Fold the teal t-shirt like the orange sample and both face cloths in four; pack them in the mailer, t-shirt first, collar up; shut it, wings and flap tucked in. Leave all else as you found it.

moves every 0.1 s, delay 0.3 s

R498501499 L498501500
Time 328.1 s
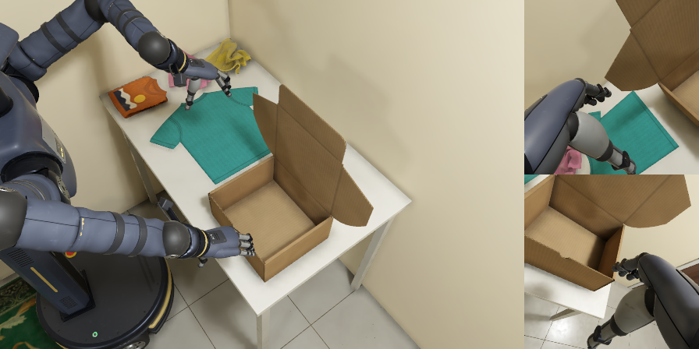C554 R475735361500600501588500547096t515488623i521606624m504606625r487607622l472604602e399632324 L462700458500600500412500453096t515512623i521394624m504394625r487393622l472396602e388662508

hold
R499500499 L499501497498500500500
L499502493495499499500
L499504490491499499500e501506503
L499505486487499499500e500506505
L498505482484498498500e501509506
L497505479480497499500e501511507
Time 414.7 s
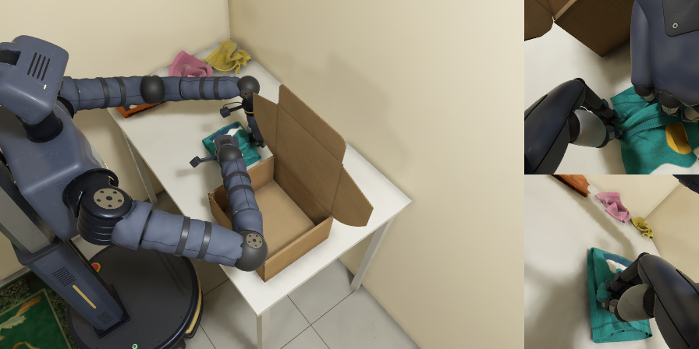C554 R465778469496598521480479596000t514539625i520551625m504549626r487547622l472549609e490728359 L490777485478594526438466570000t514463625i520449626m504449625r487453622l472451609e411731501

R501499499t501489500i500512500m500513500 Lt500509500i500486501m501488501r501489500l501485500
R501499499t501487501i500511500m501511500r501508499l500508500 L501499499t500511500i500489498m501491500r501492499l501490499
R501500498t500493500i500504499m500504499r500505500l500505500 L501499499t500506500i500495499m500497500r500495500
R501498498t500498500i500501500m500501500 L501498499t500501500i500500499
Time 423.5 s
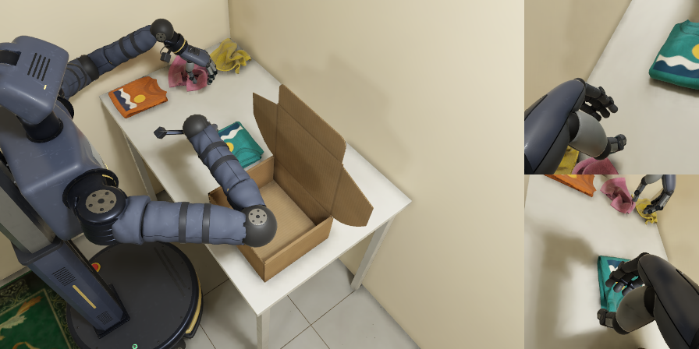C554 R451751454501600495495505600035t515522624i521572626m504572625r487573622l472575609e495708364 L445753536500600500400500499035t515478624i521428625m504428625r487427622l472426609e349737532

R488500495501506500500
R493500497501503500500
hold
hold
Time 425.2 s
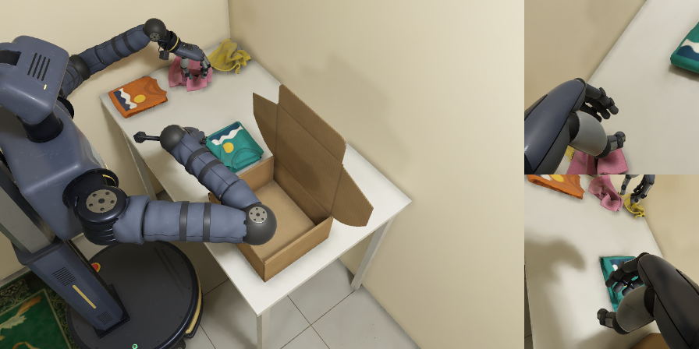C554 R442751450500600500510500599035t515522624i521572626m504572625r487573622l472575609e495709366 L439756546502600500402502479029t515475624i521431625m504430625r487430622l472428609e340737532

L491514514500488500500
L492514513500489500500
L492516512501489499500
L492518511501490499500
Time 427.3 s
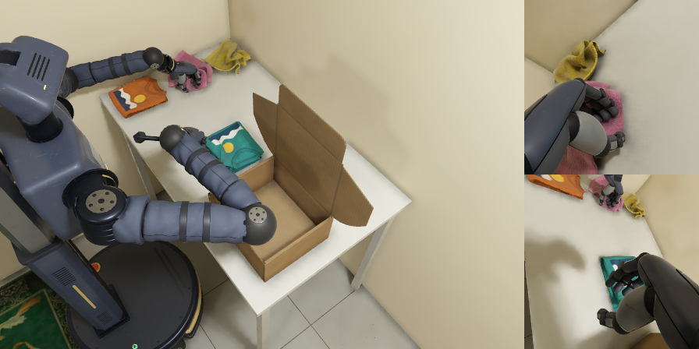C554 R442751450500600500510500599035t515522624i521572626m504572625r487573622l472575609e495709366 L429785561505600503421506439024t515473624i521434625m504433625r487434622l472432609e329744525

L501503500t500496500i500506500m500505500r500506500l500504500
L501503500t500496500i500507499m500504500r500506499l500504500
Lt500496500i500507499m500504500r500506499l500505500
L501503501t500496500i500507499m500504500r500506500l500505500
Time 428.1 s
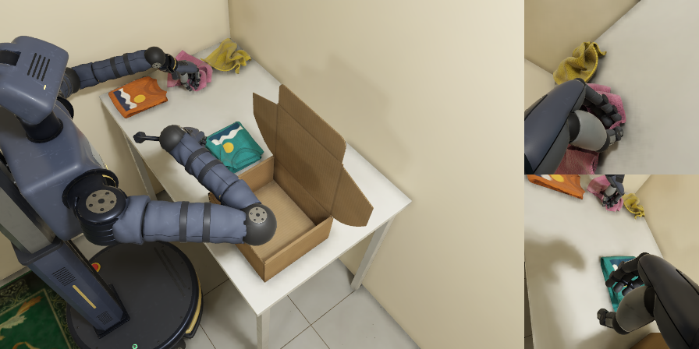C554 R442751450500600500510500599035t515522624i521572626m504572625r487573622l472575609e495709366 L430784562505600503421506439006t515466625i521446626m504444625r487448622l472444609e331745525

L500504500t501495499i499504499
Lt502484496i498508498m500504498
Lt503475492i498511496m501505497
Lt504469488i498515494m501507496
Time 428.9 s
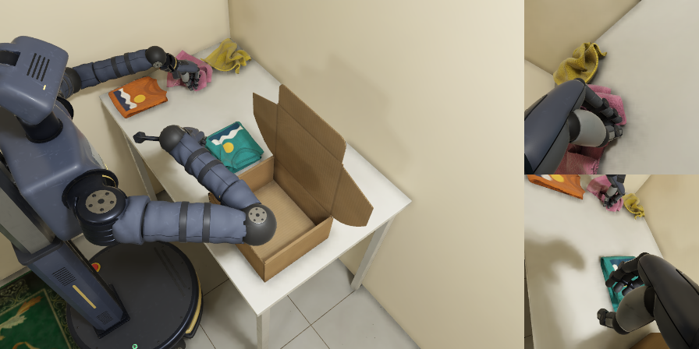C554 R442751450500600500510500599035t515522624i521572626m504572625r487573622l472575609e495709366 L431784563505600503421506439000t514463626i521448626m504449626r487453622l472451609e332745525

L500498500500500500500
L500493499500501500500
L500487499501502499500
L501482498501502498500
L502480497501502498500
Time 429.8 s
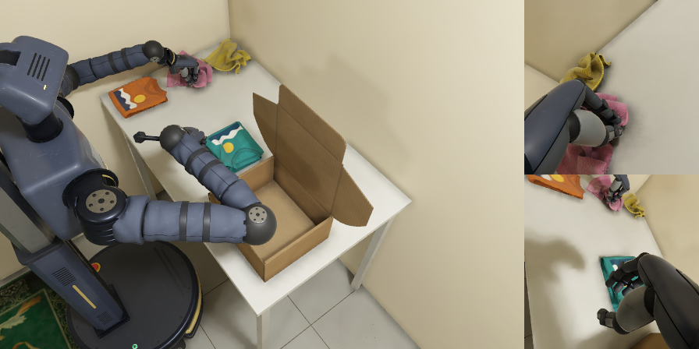C554 R442751450500600500510500599035t515522624i521572626m504572625r487573622l472575609e495709366 L432776562507600505419509442000t514463625i519449626m504449626r487453622l472451609e331743527

L503476494502503497500
L505476492502504496500
L506477490502504495500
L506476489503504495500
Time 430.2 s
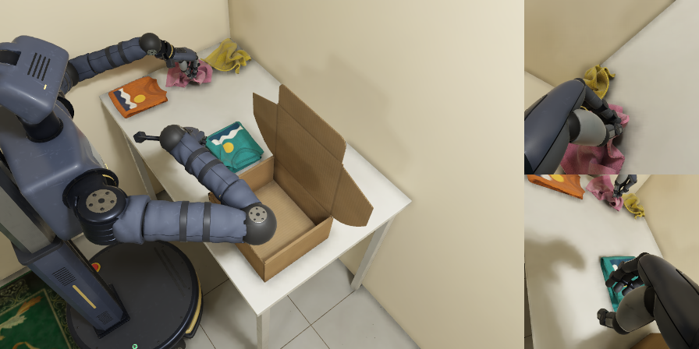C554 R442751450500600500510500599035t515522624i521572626m504572625r487573622l472575609e495709366 L433767560510599506417512446000t515461625i519450626m504448626r487453622l472451609e331740528

L506476489503504495500
L507476488502504496500
L507477487502505496500
L507478486502505495500
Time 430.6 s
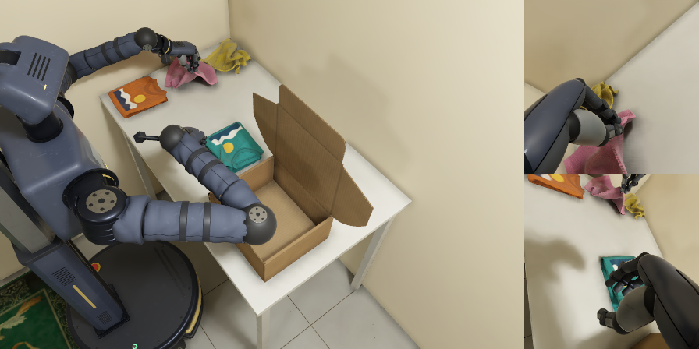C554 R442751450500600500510500599035t515522624i521572626m504572625r487573622l472575609e495709366 L436756556517598510415520451000t515462625i519449626m504448626r487453622l472451609e330738529

L506479486503504494500
L506479486503505494500
L505480486502505494500
L505481487502505494500
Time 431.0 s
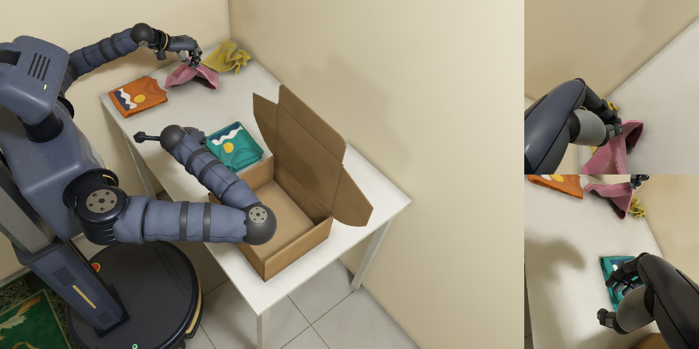C554 R442751450500600500510500599035t515522624i521572626m504572625r487573622l472575609e495709366 L439746550525596511414527458000t516462625i519450625m504448626r487453622l472451609e331737530

L504483486502505495500
L504484487502505495500
L504485487502505495500
L504487488501504495500
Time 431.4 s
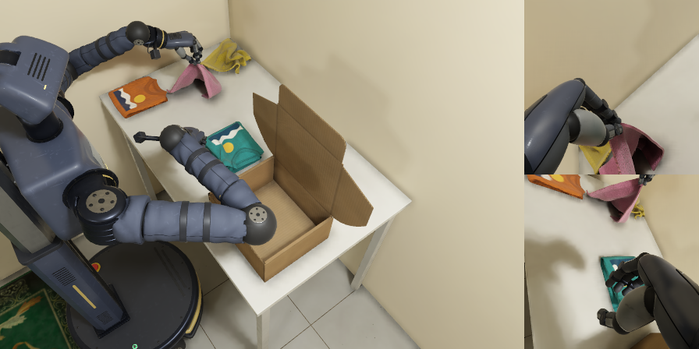C554 R442751450500600500510500599035t515522624i521572626m504572625r487573622l472575609e495709366 L442738544534593513414536466000t515462625i519450625m504448626r487453622l472451609e331736530

L503488488501504495500
L503490489501504496500
L502491490501503497500
L501494494i500514494
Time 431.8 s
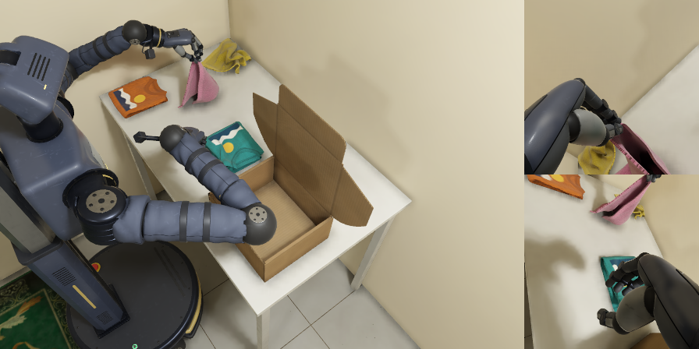C554 R442751450500600500510500599035t515522624i521572626m504572625r487573622l472575609e495709366 L443732539541590513414543472000t516461625i519450625m504449626r487453622l472451609e332736531

hold
hold
hold
hold
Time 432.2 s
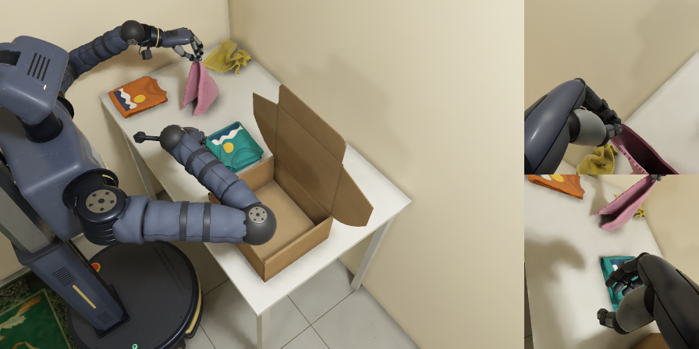C554 R442751450500600500510500599035t515522624i521572626m504572625r487573622l472575609e495709366 L445728535545588512415547476000t514461625i518450625m504448626r487453622l472451609e332736531

R500497500e500496500 L500497500e498495500
R500490500e500490500 L500491500e498489500
R500483500e500483500 L500483500e499483500
R499478500e500479501 L500478500e500479500
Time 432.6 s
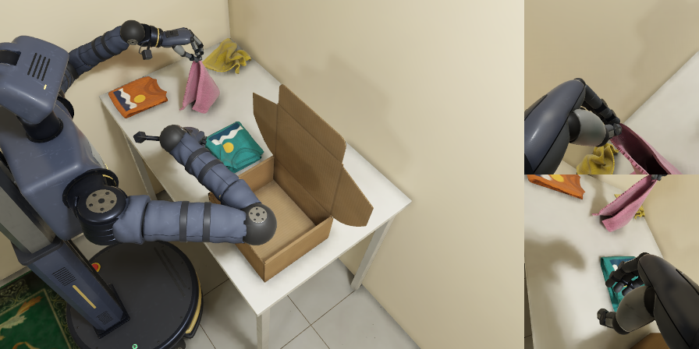C554 R442751450500600500510500599035t515522624i521572626m504572625r487573622l472575609e495709366 L445728535545588512415547476000t514461625i517449625m504448627r487453622l472451609e332736531

R500473500e500475501 L500473500e501476501
R500473500e500474500 L500472500e501476501
R500475499e500476500 L500474500e501476501
R500478499e500478500 L500478500e499478500
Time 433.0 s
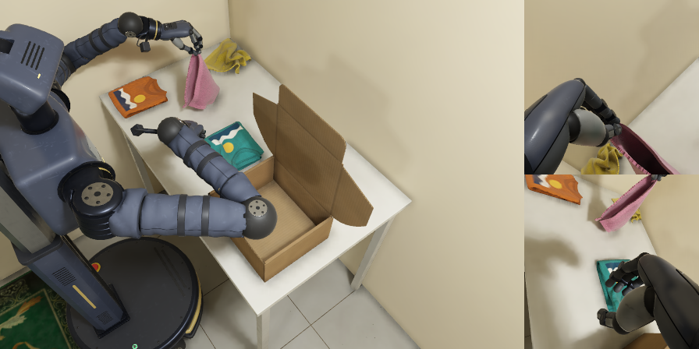C554 R442742450500600500510500599035t515522624i521572626m504572625r487573622l472575609e495702366 L445720536545588512415547476000t514461625i517449625m504448627r487453622l472451609e332729531

R500479500e500478500 L500479500e499479500
R500480500e500479500 L500480500e499479500
R500480500e500480500 L500480500e499479500
R500480500e500480500 L499480500e499480500
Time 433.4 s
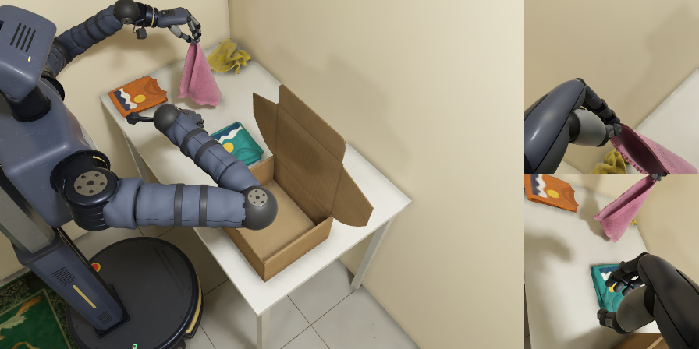C554 R442732450500600500510500599035t515522624i521572626m504572625r487573622l472575609e495692366 L445709536545588512415547476000t514461625i517449625m504448627r487453622l472451609e333719531

R500480500e500480500 L499480499e499481500
R500482500e500482500 L500482499e499482499
R500487500e499485499 L500487500e497483498
R500494500 L500494500
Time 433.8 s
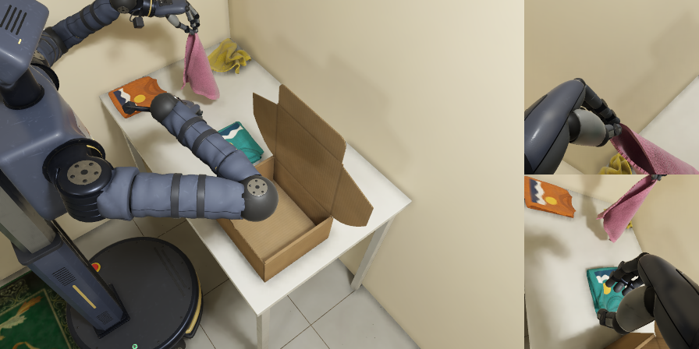C554 R442723450500600500510500599035t515522624i521572626m504572625r487573622l472575609e495682366 L445700536545588512415547476000t514461625i517449625m504448627r487453622l472451609e332710531

hold
hold
R500499500
hold
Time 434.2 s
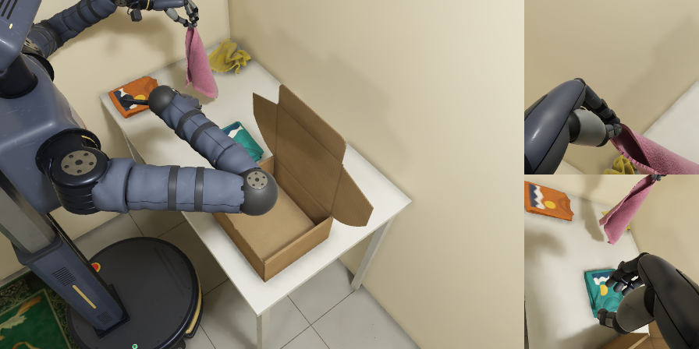C554 R442718450500600500510500599035t515522624i521572626m504572625r487573622l472575609e495676366 L444696535545588512415547476000t514461625i517449625m504448627r487453622l472451609e332703531

hold
hold
hold
hold
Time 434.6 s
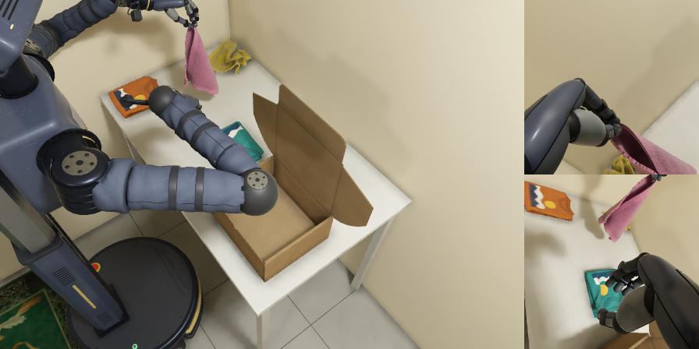C554 R442718450500600500510500599035t515522624i521572626m504572625r487573622l472575609e495676366 L445696535545588512415547476000t514461625i517449625m504448627r487453622l472451609e332703531

hold
hold
hold
hold
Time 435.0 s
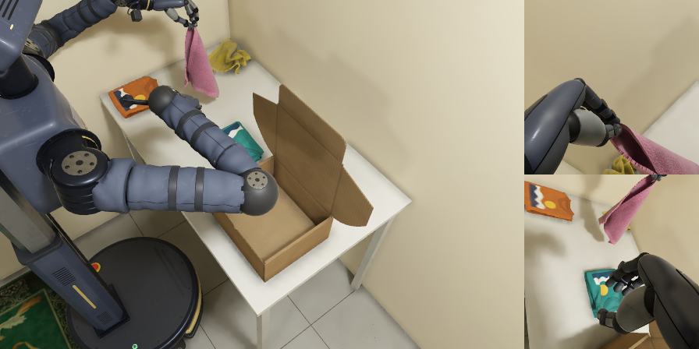C554 R442718450500600500510500599035t515522624i521572626m504572625r487573622l472575609e495676366 L445696535545588512415547476000t514461625i517449625m504448627r487453622l472451609e332703531

hold
hold
hold
hold
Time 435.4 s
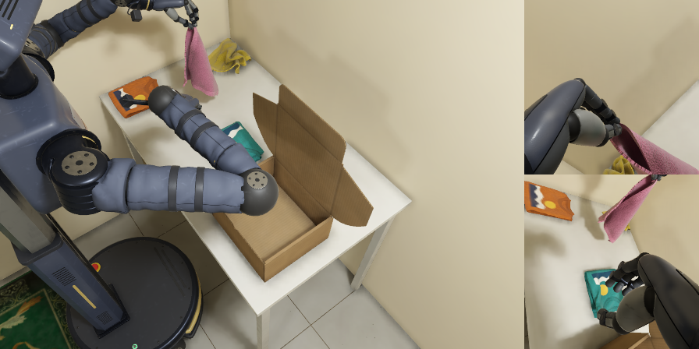C554 R442718450500600500510500599035t515522624i521572626m504572625r487573622l472575609e495676366 L445696535545588512415547476000t514461625i517449625m504448627r487453622l472451609e332703531

hold
hold
hold
hold
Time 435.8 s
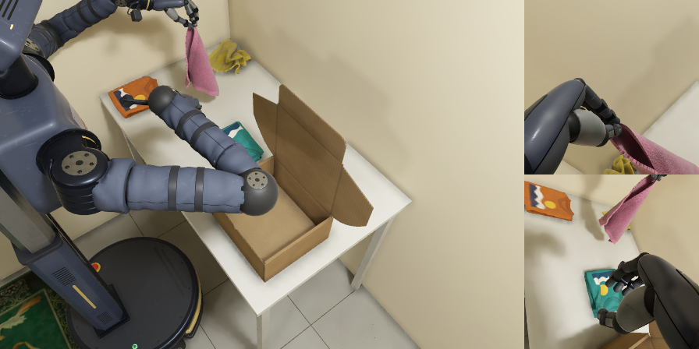C554 R442718450500600500510500599035t515522624i521572626m504572625r487573622l472575609e495676366 L445696535545588512415547476000t514461625i517449625m504448627r487453622l472451609e332703531

hold
hold
hold
hold
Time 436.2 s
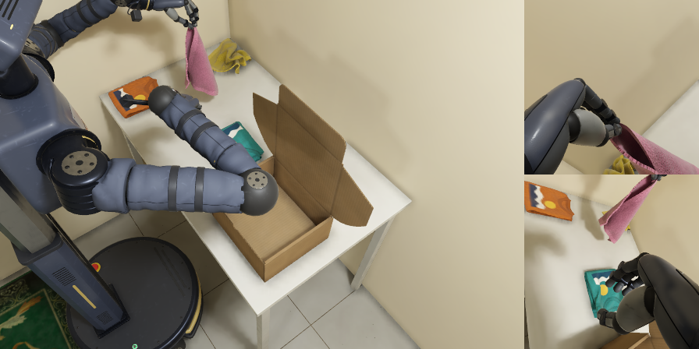C554 R442718450500600500510500599035t515522624i521572626m504572625r487573622l472575609e495676366 L445696535545588512415547476000t514461625i517449625m504448627r487453622l472451609e332703531

hold
hold
hold
hold
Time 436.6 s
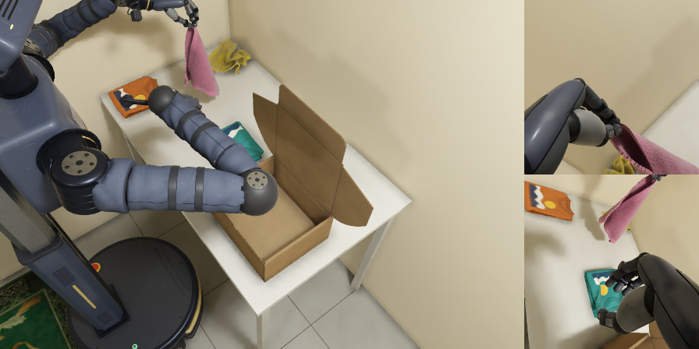C554 R442718450500600500510500599035t515522624i521572626m504572625r487573622l472575609e495676366 L445696535545588512415547476000t514461625i517449625m504448627r487453622l472451609e332703531

hold
hold
hold
hold
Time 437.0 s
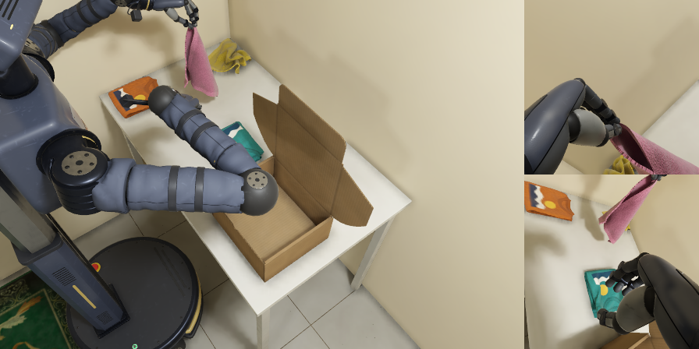C554 R442718450500600500510500599035t515522624i521572626m504572625r487573622l472575609e495676366 L445696535545588512415547476000t514461625i517449625m504448627r487453622l472451609e332703531

hold
hold
hold
hold
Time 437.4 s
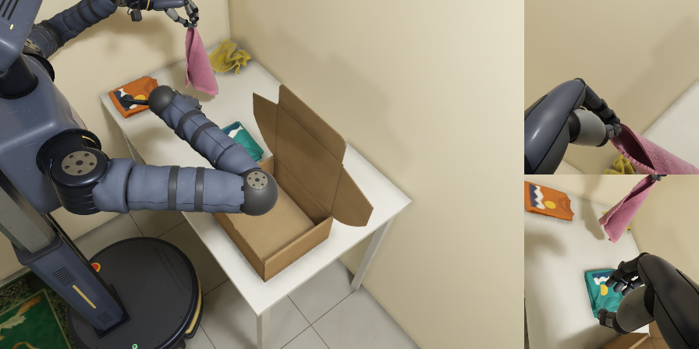C554 R442718450500600500510500599035t515522624i521572626m504572625r487573622l472575609e495676366 L445696535545588512415547476000t514461625i517449625m504448627r487453622l472451609e332703531

hold
hold
hold
hold
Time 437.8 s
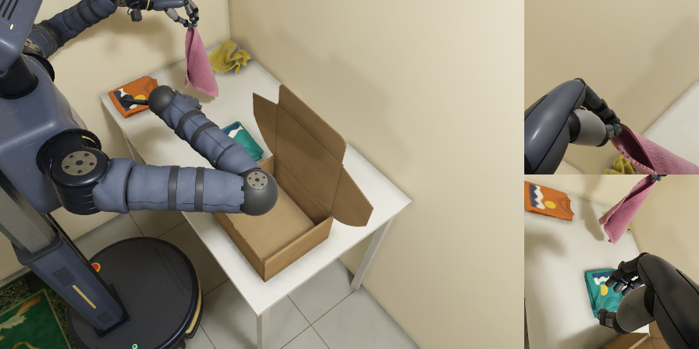C554 R442718450500600500510500599035t515522624i521572626m504572625r487573622l472575609e495676366 L445696535545588512415547476000t514461625i517449625m504448627r487453622l472451609e332703531

hold
hold
hold
hold
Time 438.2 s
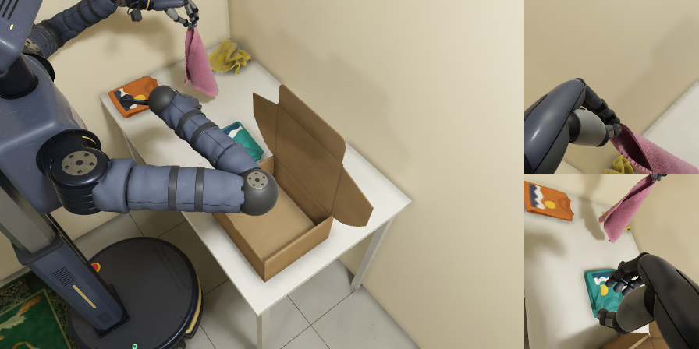C554 R442718450500600500510500599035t515522624i521572626m504572625r487573622l472575609e495676366 L445696535545588512415547476000t514461625i517449625m504448627r487453622l472451609e332703531

hold
hold
hold
hold
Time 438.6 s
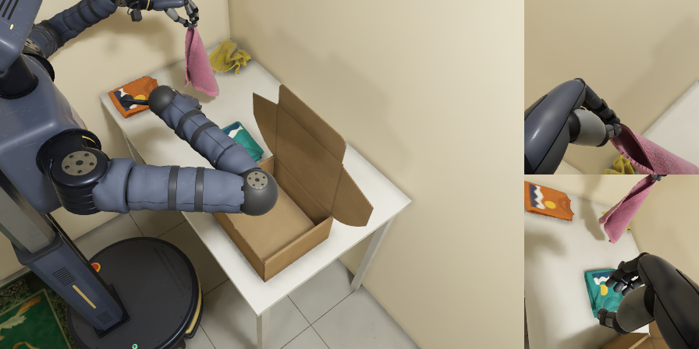C554 R442718450500600500510500599035t515522624i521572626m504572625r487573622l472575609e495676366 L445696535545588512415547476000t514461625i517449625m504448627r487453622l472451609e332703531

hold
hold
hold
hold
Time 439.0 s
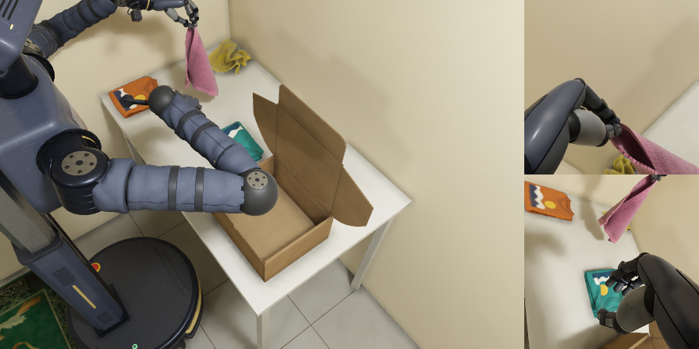C554 R442718450500600500510500599035t515522624i521572626m504572625r487573622l472575609e495676366 L445696535545588512415547476000t514461625i517449625m504448627r487453622l472451609e332703531

hold
hold
hold
hold
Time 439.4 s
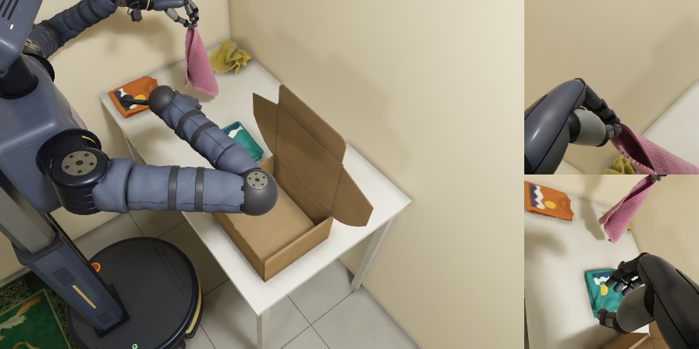C554 R442718450500600500510500599035t515522624i521572626m504572625r487573622l472575609e495676366 L445696535545588512415547476000t514461625i517449625m504448627r487453622l472451609e332703531

hold
hold
hold
hold
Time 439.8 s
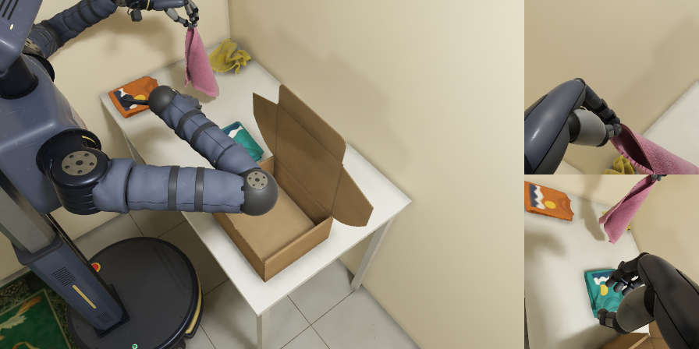C554 R442718450500600500510500599035t515522624i521572626m504572625r487573622l472575609e495676366 L445696535545588512415547476000t514461625i517449625m504448627r487453622l472451609e332703531

hold
hold
R500503505500502500500t500493500i500506500m500507500r500507500l501506500 L501500501500499500500
R501506510500503500500t500484500i500515500m500515500r500513500l501515500 L502499502500498500500
